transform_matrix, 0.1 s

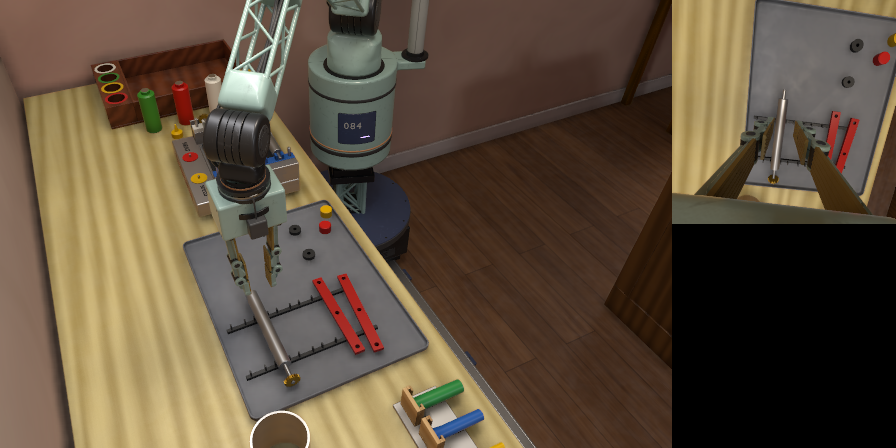R 932 -315 128, -2 0 -100, -32 95 1, 40. Base. Camera 1701 -249 980, -73 8 -68, 11 99 0
matrix: -0.948 -0.318 -0.023 0.932 -0.318 0.948 0.004 -0.315 0.021 0.011 -1.000 0.128; gripper: 0.040
base: 0.000 0.000 0.000

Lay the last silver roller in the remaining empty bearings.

matrix: -0.947 -0.322 0.003 0.968 -0.322 0.947 0.001 -0.307 -0.003 0.000 -1.000 0.101
